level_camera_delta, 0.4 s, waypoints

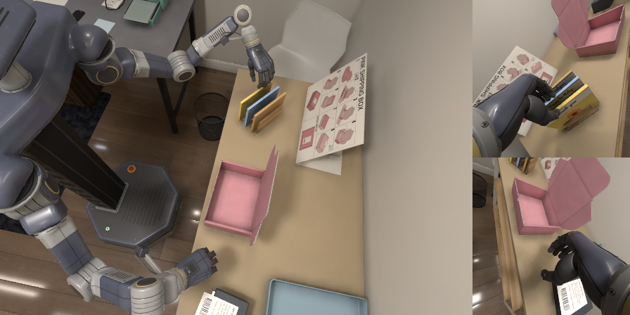R -59 837 38, 0 100 0, 81 0 59, 42, tips 15 19 124, 21 75 125, 4 76 125, -13 75 122, -28 78 110. L 138 788 695, 9 99 -11, -56 14 82, 26, tips 15 -26 124, 21 -67 125, 4 -67 125, -12 -68 122, -27 -70 109. Base. Camera 1753, 6 91 42, 100 -7 0

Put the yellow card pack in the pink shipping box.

R500500500500500500501t500500501i500500500m500500500r500500500l500501500 L504561495500500500499t500499500i500500501m500500500l500499500 B500500500
